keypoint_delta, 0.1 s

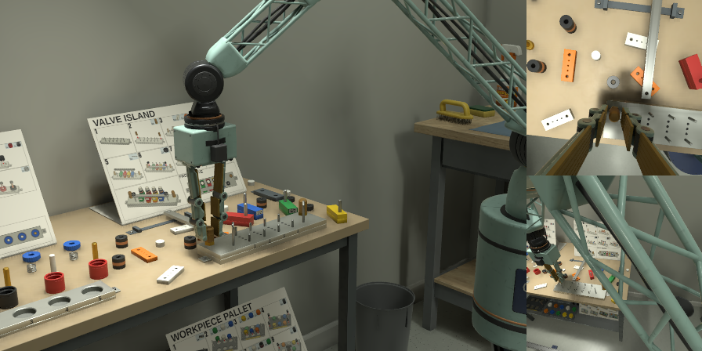R -136 554 1458, 0 100 0, 77 0 63, 31. Base. Camera 621, -1 28 96, 100 2 0

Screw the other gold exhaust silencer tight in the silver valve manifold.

R500500499514500490487499514
